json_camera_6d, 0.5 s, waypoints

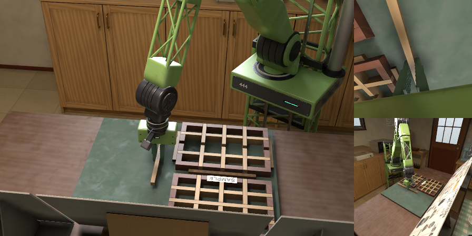R -56 132 1372, 0 80 60, -99 -7 9, 11. Camera 954, 0 -80 -60
{"arm": {"position": [-0.056, 0.132, 1.372], "rotation": [-0.113, 0.599, -0.793, -0.994, -0.069, 0.089], "gripper": 0.011}}

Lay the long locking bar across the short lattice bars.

{"arm": {"position": [-0.051, 0.091, 1.343], "rotation": [-0.163, 0.599, -0.784, -0.987, -0.102, 0.128], "gripper": 0.000}}
